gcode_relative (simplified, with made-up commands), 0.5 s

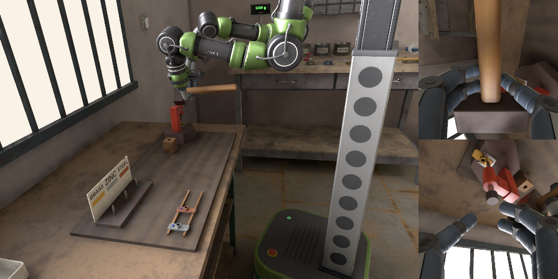R 546 177 1045, 23 41 -88, -85 53 3, 27, tips 0 -23 145, 12 23 147, -12 19 145. L 459 226 1026, 17 -78 -60, -14 59 -80, 20, tips 0 21 145, 12 -17 146, -12 -14 145. Base. Camera -143 1094 1300, 48 -77 -42, -86 -51 -6

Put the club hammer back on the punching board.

T1 G91 G1 X2.7 Y12.3 Z-10.8 A-1.8 B0.2 C-3.8 S31.0
T1 M100 (index) 0.0 1.7 0.2
T1 M100 (middle) 0.0 2.2 0.4
T2 G91 G1 X-39.9 Y12.5 Z-28.5 A9.1 B1.3 C-18.0 S5.1
T2 M100 (middle) 0.0 -0.3 0.6
